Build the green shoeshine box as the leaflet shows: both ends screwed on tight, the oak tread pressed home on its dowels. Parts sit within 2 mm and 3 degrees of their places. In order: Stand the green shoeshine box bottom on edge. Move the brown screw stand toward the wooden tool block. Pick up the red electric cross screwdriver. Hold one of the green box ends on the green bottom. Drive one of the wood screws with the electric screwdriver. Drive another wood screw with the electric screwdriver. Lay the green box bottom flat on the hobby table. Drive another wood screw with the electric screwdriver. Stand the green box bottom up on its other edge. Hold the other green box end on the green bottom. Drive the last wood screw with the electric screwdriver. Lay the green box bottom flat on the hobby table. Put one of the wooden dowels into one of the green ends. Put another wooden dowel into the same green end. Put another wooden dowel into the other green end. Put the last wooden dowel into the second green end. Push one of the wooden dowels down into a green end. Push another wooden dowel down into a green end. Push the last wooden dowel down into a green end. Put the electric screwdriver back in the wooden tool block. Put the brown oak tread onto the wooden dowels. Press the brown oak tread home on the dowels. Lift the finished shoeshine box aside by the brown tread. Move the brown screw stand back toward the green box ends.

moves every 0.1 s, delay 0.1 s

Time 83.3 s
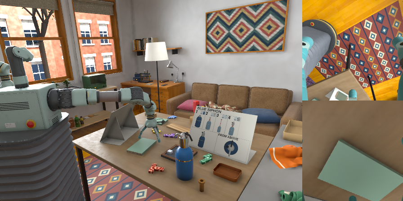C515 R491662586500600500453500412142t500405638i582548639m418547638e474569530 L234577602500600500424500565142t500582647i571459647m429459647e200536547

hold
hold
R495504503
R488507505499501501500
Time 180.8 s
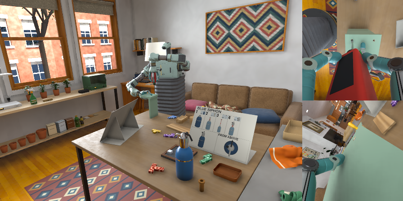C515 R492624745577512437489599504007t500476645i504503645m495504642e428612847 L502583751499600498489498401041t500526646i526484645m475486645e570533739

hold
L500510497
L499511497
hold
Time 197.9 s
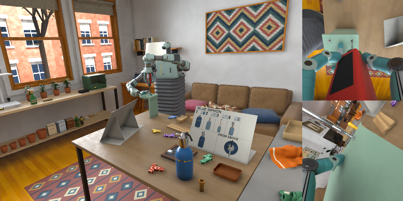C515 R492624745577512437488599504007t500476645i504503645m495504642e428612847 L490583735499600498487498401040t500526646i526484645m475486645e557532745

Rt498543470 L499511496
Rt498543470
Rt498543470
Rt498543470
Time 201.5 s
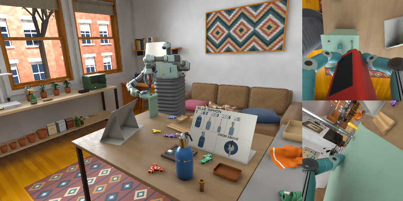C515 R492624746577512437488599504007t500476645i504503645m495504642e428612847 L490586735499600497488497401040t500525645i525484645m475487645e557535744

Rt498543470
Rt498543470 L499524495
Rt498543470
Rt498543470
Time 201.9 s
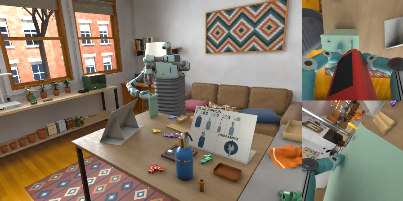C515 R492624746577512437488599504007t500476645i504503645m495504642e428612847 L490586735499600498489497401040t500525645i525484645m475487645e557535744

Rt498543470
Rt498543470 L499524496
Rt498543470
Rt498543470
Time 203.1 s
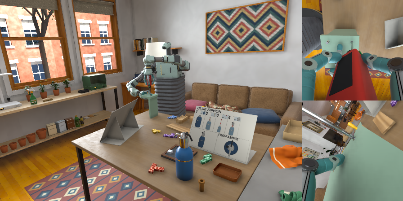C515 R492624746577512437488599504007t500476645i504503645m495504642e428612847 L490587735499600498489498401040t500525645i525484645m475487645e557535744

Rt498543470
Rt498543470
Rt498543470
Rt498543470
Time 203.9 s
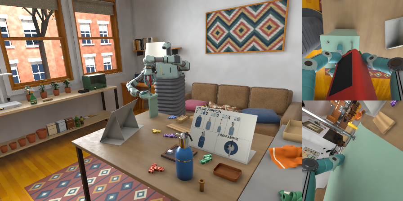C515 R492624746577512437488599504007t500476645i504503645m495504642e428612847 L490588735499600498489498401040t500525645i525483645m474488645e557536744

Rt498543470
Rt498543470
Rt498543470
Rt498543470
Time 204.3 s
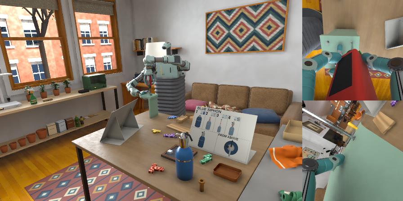C515 R492624746577512437488599505007t500476645i504503645m495504642e428612847 L490588735499600498489498401040t500525645i525483645m474488645e557536744

Rt498543470
Rt498543470
Rt498542470
Rt498542470
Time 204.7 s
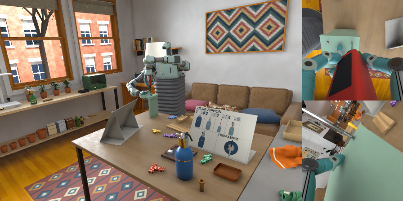C515 R492625746577512437489599505007t500476645i504503645m495504642e428612847 L490588735499600498489498401039t500525645i522482645m473491645e557536744

Rt498543470i466473457 L498522496
Rt498543470 L498523496
Rt498543470
Rt498543470
Rt498543470 L498524496
Rt498542470
Rt498542470
Rt498542470
Rt498542470
Rt498542471
Rt498542471
Rt498542471
Rt498542470
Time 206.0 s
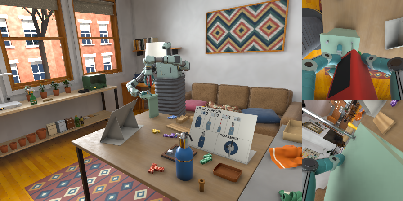C515 R492625746577511437489599504007t500476645i504503645m495504642e428612847 L490588734499600498489498401039t500524645i522481645m472492645e557536744

Rt498542471
Rt498542471 L498524497
Rt498542471 L498521497
Rt498542471 L498516497
Rt498542471 L498508497
Rt498542471 L498500497
Rt498542471 L498491497
Rt498543471 L498483498
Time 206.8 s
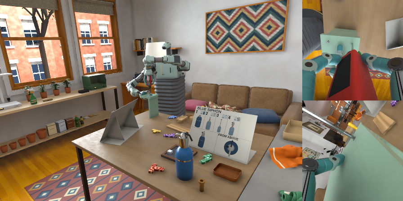C515 R492625745577511437489599504007t500476645i504503645m495504642e428612847 L490588734501600498488499401039t500525645i522482645m473492645e557535744

Rt498543470 L499475499
Rt498543470 L500473500
Rt498543470 L504477503500501501500
Rt498542471 L509483508500502501500
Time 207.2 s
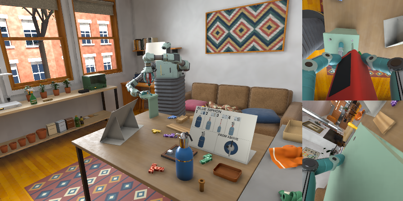C515 R492625745577512437489599504007t500476645i504503645m495504642e428612847 L490580735500600498487498401039t500525645i522482645m472492645e557530746

Rt498542471 L516490516500503500500
Rt498542471 L521496522500504500500
Rt498542471 L524499526501504500500
Rt498542471 L525501527501504500500
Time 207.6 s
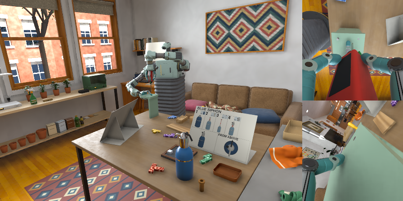C515 R492625745577512437489599504007t500476645i504503645m495504642e428612847 L496577742499600498483498402039t500525645i522482645m472492645e565527743

Rt498542471 L521501523501503500500
Rt498542471 L517502517500503499500
Rt498542471 L510502509
Rt498542471
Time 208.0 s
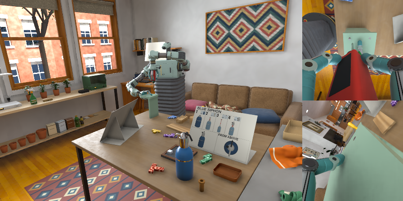C515 R492625745577512437489599504007t500476645i504503645m495504642e428612847 L502577749499600498479498402039t500525645i522482645m472492645e570527742

Rt498542471 L501501500501500500500
Rt498542471
Rt498542471 L499501498
Rt498542471
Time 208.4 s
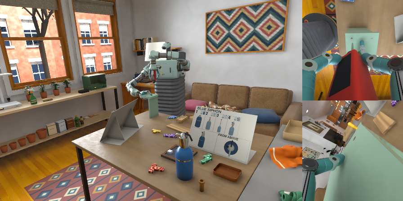C515 R492625745577512437489599504007t500476645i504503645m495504642e428612847 L503577750499600498479498402039t500525645i522482645m472492645e571527741

Rt498542471 L499503497
Rt498542471 L501508497500500498500
Rt498542471 L501512496
Rt498542471 L501513497
Rt498542471 L500511497
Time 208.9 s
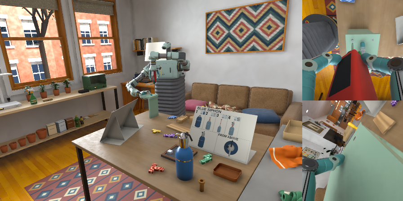C515 R492625745577512437489599504007t500476645i504503645m495504642e428612847 L503580749501600498479498402039t500525645i522482645m472492645e570529741

Rt498542471
Rt498542471 Li456529459m549522458
Rt498542471
Rt498542471
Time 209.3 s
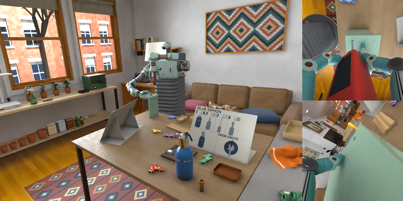C515 R492625745577512437489599504007t500476645i504503645m495504642e428612847 L503582749501600498479498402039t500525645i522481645m472492645e570530741

Rt498542471
Rt498542471
Rt498542471
Rt498542471 L500500498
Rt498542471
Rt498542471
Rt498542471
Rt498542471
Rt498542471
Rt498542471
Rt498542471 L500502498
Rt498542471i466473456 L500505498
Rt498542471 L500507498
Rt498542471 L500509498
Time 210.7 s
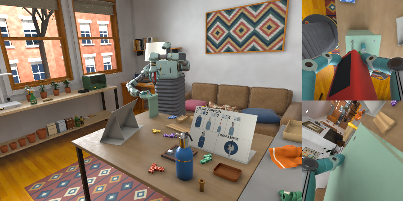C515 R492625745577512437489599504007t500476645i504503645m495504642e428612847 L503583749501600498479498402039t500525645i522481645m472492645e571530740

Rt498542471 L499509498
Rt498542471 L499510498
Rt498542471 L499511498
Rt498542471 L500514498
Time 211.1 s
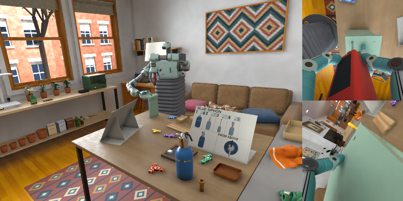C515 R492625745577512437489599504007t500476645i504503645m495504642e428612847 L503584749501600498479498402039t500524645i522481645m472492645e571531740

Rt498542471 L500516498
Rt498542471 L500519497i457531459m550520458
Rt498542471 L499520497
Rt498542471 L499521497
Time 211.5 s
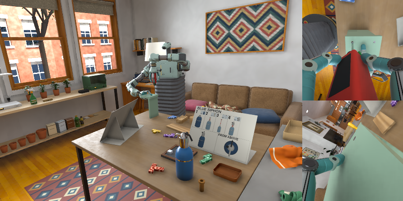C515 R492625745577511437489599504007t500476645i504503645m495504642e428612847 L503584749500600497480497402039t500524645i522481645m472492645e571532740

Rt498542471 L499522497
Rt498542471
Rt498542471
Rt498542471 L500522497
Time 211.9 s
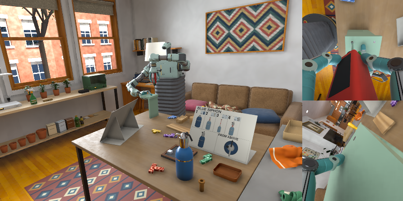C515 R492625745577511437489599504007t500476645i504503645m495504642e428612847 L503585749500600497480497402039t500524645i522481645m472492645e571532740

Rt498542471
Rt498542471 L500522497
Rt498542471
Rt498542471
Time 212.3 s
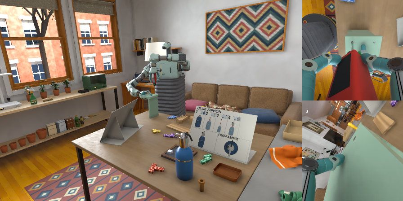C515 R492625745577511437489599504007t500476645i504503645m495504642e428612847 L503585749500600497481497402039t500524645i522481645m472492645e571532740

Rt498542471 L499522497
Rt498542471
Rt498542471 L499522497
Rt498542471
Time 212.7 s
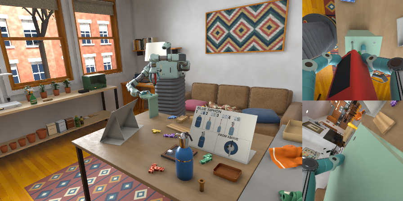C515 R492625745577511437489599504007t500476645i504503645m495504642e428612847 L503585749500600497481497402039t500524645i522481645m472492645e570532740

Rt498542471 L500522497
Rt498542471
Rt498542471
Rt498542471 L500522497
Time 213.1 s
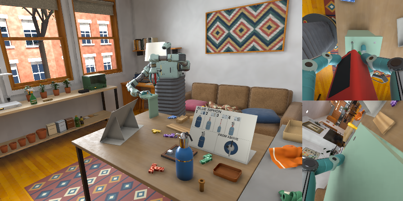C515 R492625745577511437489599504007t500476645i504503645m495504642e428612847 L503586749500600497481497402039t500524645i522481645m472492645e570532740

Rt498542471
Rt498542471
Rt498542471 L499522497
Rt498542471
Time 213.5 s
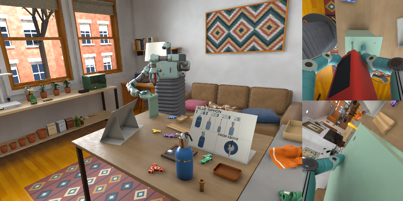C515 R492625745577511437489599504007t500476645i504503645m495504642e428612847 L503586749500600497481497402039t500524645i522481645m472492645e571533739

Rt498542471 L499522497
Rt498542471
Rt498542471 L500522497
Rt498542471 L500522497
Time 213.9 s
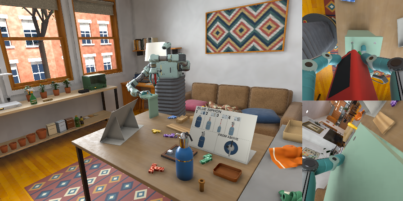C515 R492625745577511437489599504007t500476645i504503645m495504642e428612847 L503586749501600497481497402039t500524645i522481645m472492645e570533739

Rt498542471 L500522497
Rt498542471
Rt498542471 L500522497
Rt498542471
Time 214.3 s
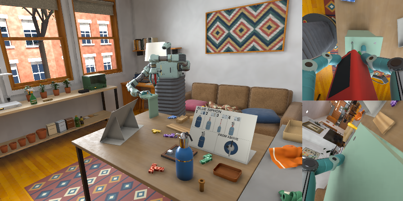C515 R492625745577511437489599504007t500476645i504503645m495504642e428612847 L503587749500600497481497402039t500524645i522481645m472492645e570533739

Rt498542471 L500522497
Rt498542471 L499522497
Rt498542471 L499522497
Rt498542471 L499522497
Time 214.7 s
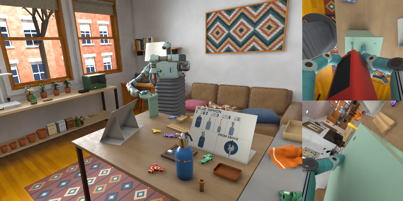C515 R492625745577511437489599504007t500476645i504503645m495504642e428612847 L503587749500600497481497402039t500524645i522481645m472492645e570533739

Rt498542471 L500522497
Rt498542471 L500522497
Rt498542471 L500522497
Rt498542471
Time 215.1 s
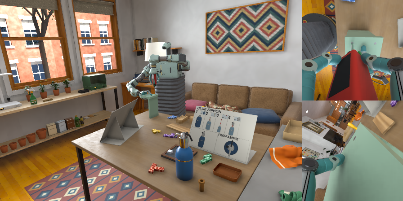C515 R492625745577511437489599504007t500476645i504503645m495504642e428612847 L503587749500600497481497402039t500524645i522481645m472492645e570534739

Rt498542471 L500522497
Rt498542471
Rt498542471
Rt498542471
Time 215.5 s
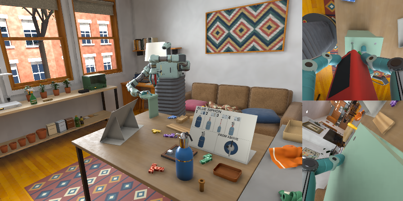C515 R492625745577512437489599504007t500476645i504503645m495504642e428612847 L503588749500600497482497402039t500524645i522481645m472492645e571534739

Rt498542471
Rt498542471
Rt498542471
Rt498542471
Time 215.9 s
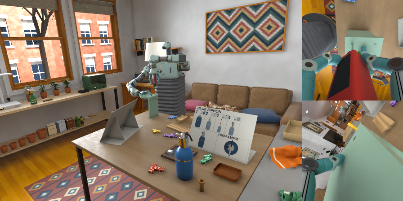C515 R492625745577512437489599504007t500476645i504503645m495504642e428612847 L503588749500600497482497402039t500524645i522481645m472492645e571534739

Rt498542471 L499521497
Rt498542471
Rt498542471 L499522498
Rt498542471 L500522498
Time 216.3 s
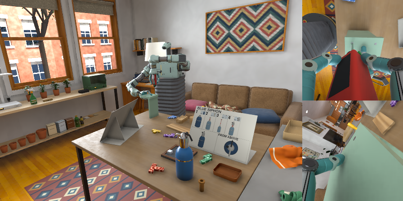C515 R492625745577512437489599504007t500476645i504503645m495504642e428612847 L503588749501600497482498402039t500524645i522481645m472492645e570534739

Rt498542471
Rt498542471 L500522497
Rt498542471
Rt498542471 L499523497
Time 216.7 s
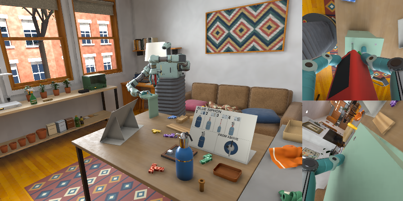C515 R492625746576512437489599504007t500476645i504503645m495504642e428612847 L503588749501600497482497402039t500524645i521481645m472493645e570534739

Rt498542471
Rt498542471
Rt498542471
Rt498542471
Rt498542471
Rt498542471
Rt498542471 L500522497
Rt498542471 L500520497
Rt498542471 L499516497
Rt498542471 L499511498
Rt498542471 L499505498
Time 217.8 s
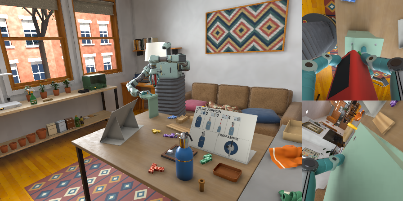C515 R492625746577512437489599505007t500476645i504503645m495504642e428612847 L503588749501600497482498402039t500524645i521481645m472493645e570534739

Rt498542471 L499499498
Rt498542471 L500490498
Rt498542471 L500478498
R499507499t498542471 L505468497
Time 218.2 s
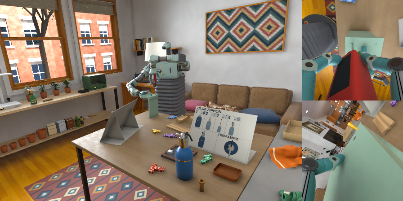C515 R492625745577512437489599505007t500476645i504503645m495504642e428612847 L503586749502600498480498402039t500524645i521481645m472493645e570532740

R499503499t498542471 L517469493
R501500497502499502500t498542471 L532477487
R507496489506497507500t498542471 L547487480
R513494480512495514500t498542471i466473455 L558493476
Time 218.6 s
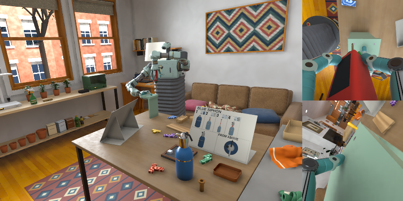C515 R493624745577514438487599506007t500477645i504504645m495504642e427610846 L511577746501600498479498402039t500524645i521481645m472493645e579526740

R519495472517493521500t498542471 L562496475
R522499468521492525500t498543470i466472455 L563497476500499500500
R524505467522491527500t498542470e507415428 L563497476
R524512469522491529500t498542470e523418425 L564498476
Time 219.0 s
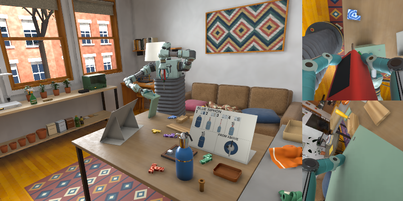C515 R501624736575544451462590523007t500478644i504504645m495505642e426588825 L532576739501600498480498402039t500524645i521481645m472493645e600526738

R525519472522491531500t498542470e537427428 L564497476
R525525477521491532500t498542470e549439432 L564498476
R524532482520491533500t498542470e560451436 L564498476
R522538487519490533500t500541472i460475445 L563498476500499500500
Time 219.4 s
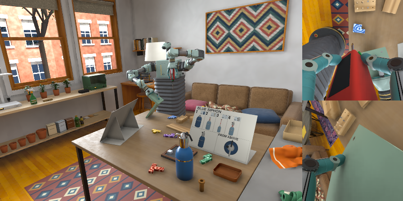C515 R509633729558577473432564535007t500478644i504504645m495505642e441569802 L554575732500600498480498402039t500524645i521481645m472493645e621527742

R520544492518490534500 L563497476
R517549497518490534500 L562497476
R514553501516490534500 L563497476
R510554505515491533500 L560497477499499499500i457530459m550520458
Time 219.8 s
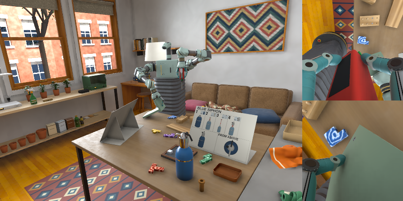C515 R515649729526596495410526535007t500478644i504505645m495505642e468566786 L576574724500600498481498402039t500524645i521481645m472493645e638529748

R506550506512492529500e571524483 L551498481
R503543505509494523500e556530492 L538498485
R501533503505496514500e533528498 L521499491500500499500
R500524501e517520500
